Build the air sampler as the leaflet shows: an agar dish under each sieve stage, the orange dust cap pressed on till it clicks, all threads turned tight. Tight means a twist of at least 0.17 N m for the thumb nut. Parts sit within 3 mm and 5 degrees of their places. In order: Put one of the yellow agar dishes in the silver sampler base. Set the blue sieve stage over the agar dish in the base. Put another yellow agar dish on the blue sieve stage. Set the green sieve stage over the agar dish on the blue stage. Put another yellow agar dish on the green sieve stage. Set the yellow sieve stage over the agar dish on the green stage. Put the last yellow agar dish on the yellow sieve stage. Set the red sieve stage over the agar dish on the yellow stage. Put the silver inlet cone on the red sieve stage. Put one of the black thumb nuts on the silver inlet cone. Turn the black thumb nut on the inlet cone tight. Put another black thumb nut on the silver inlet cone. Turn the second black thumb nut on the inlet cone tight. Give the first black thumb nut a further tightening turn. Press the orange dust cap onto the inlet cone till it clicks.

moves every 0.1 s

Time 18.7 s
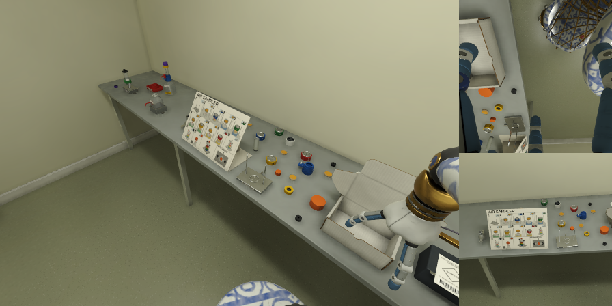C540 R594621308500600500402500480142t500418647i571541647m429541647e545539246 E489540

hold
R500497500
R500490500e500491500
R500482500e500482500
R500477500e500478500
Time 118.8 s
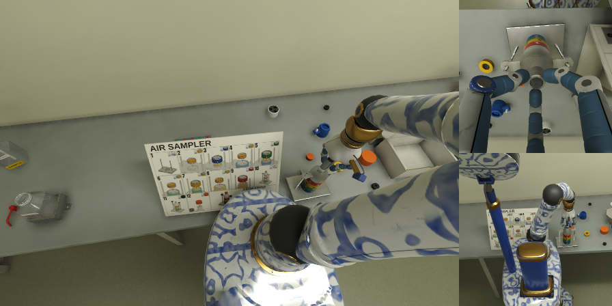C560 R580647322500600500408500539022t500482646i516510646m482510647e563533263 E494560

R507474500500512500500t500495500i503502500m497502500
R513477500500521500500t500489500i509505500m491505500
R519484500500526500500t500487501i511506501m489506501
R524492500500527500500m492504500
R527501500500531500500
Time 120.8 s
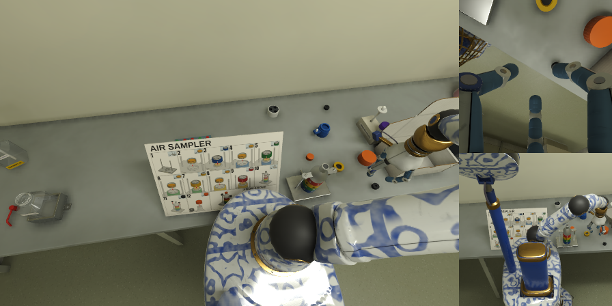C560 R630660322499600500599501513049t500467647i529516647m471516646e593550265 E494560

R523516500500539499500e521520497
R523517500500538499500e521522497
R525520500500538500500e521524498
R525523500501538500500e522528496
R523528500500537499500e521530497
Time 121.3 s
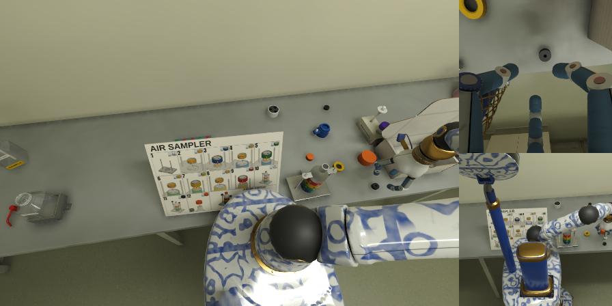C560 R643671322499600500583501445050t500467647i529516647m471516646e605564264 E494560

R519531500500533499500e519530499
R511530501500521499500e515525501
R504526500500508499500e510519499
R501515500
hold
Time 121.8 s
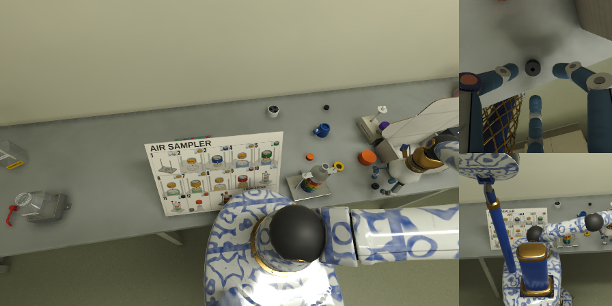C560 R647684322500600500566500425050t500467647i529516647m471516646e613576264 E494560

hold
hold
R499506501t500503500i497499500m502499500
R497513502t500505500i496498500m504498500
R498516502t500505500i496498500
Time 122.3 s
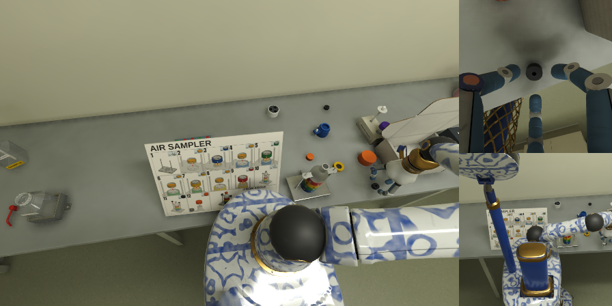C560 R647687322500600500566500425044t500471647i526515647m474515646e613577264 E494560

R498515501t500505500i496497500m504498500
R499512500t500505500i496497500m504498500
R500508500t500505500i496498500m504498500
R500504500t500505500i496498500m504498500
Rt500505500i496498500m504498500
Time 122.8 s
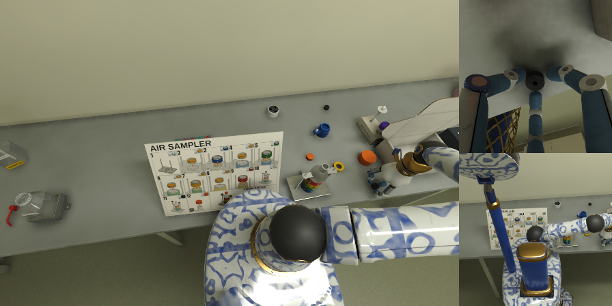C560 R647692322500600500566500425030t500478647i521512647m479512646e615581266 E494560

Rt500505500i496498500m504498500
R500500500t500505500i496498500m504497500
Rt500505500i496498500m504497500
Rt500505500i496497500m504497500
Rt500502499i498499499m502499499
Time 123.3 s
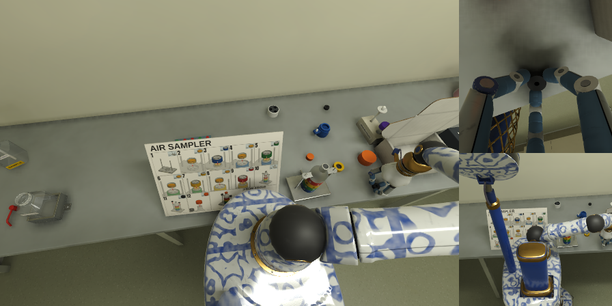C560 R647692323500600500566500425021t500484648i517510647m483510647e615581266 E494560

Rt500506497i492495496m508495496
Rt500510494i486492492m514492492
Rt500513493i484490490m517490490
R499498500i484491491
R495489500t500510495i487492493m513492493
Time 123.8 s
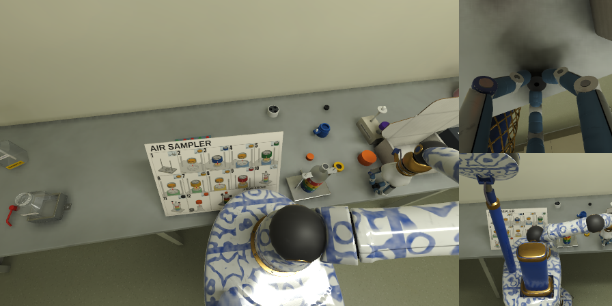C560 R646691322500600500566500425019t500485646i515509646m484510646e615580266 E494560

R488477500t500508496i490494495m511494495
R475465501
R462458502t500509496i489494494m512493494
R453456502500501501500t500511495i487493493m514492493
R451456502t500512494i485492492m515491492
